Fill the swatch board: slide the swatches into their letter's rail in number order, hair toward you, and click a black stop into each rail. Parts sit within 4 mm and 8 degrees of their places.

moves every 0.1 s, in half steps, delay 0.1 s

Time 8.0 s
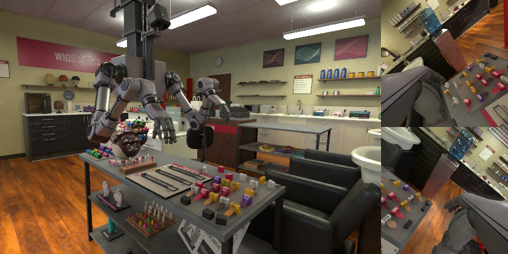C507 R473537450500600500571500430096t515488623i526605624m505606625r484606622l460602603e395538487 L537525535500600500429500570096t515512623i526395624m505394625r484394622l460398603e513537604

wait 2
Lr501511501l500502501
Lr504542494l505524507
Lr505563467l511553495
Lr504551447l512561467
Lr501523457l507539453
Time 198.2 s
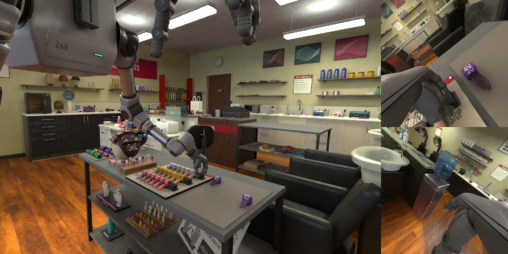C507 R501482316511599508592493461096t515488623i526605624m505606625r484606622l460602603e424500313 L515598519499600498428498431026t516475624i522434625m505435625r488457556l472459550e425513515

L501422502t500507500i501491500m500491500r500502504l500501504
L501422502i501492500r500501505
L500432500r500501505l500501504
L500452500r500501505l500501504
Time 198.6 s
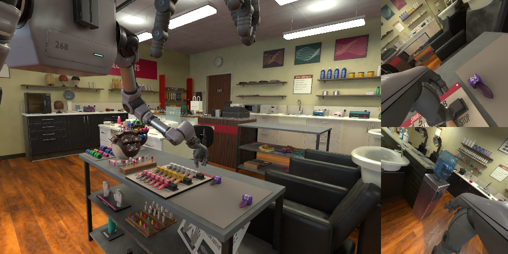C507 R501482316511599508592493461096t515488623i526605624m505606625r484606622l460602603e424500313 L515583519500600498428499431038t516480624i523427625m505427625r488458559l472460553e424504526

L500470500r500501504l500501504
L500488500r500502504l500501504
Ll500501502
Ll500501501
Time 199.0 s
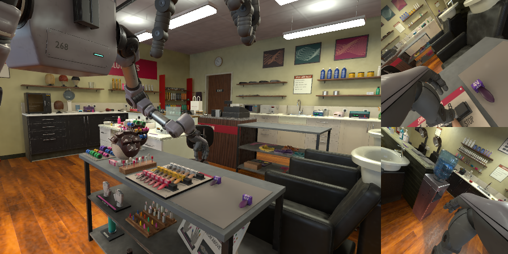C507 R501482316511599508592493461096t515488623i526605624m505606625r484606622l460602603e424500313 L515576519499600498428498431041t515482624i523425625m505426625r489459564l473462558e426497533

hold
hold
hold
hold
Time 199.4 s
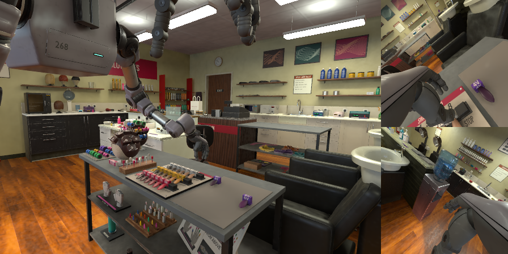C507 R501482316511599508592493461096t515488623i526605624m505606625r484606622l460602603e424500313 L515576519499600498428498431041t515482624i523425625m505426625r489460566l473462559e426497533

hold
hold
hold
hold
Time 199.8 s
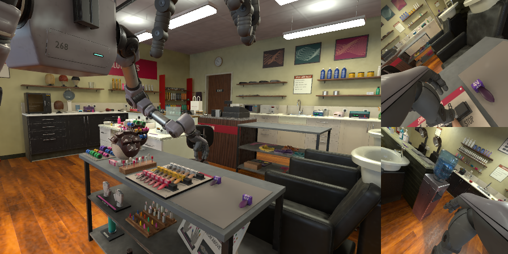C507 R501482316511599508592493461096t515488623i526605624m505606625r484606622l460602603e424500313 L515576519499600498428498431041t515482624i523425625m505426625r489460566l473462559e426497533

done
